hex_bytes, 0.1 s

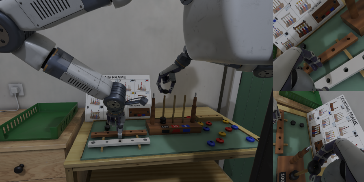R 152 179 728, 0 100 0, -89 1 46, 25, tips 15 26 124, 24 67 126, 7 65 125, -10 43 56, -22 42 51. L -66 334 578, 0 100 0, 12 0 -99, 46, tips 15 -16 124, 24 -77 125, 7 -77 125, -10 -40 66, -22 -39 60. Base. Camera 411, 0 25 97, 100 -2 0

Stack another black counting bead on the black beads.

7F980E7FE800800800E33800800800800800800800800800800800800800800800800800800800800800851800800800800800800800800800800800800800800800800800800
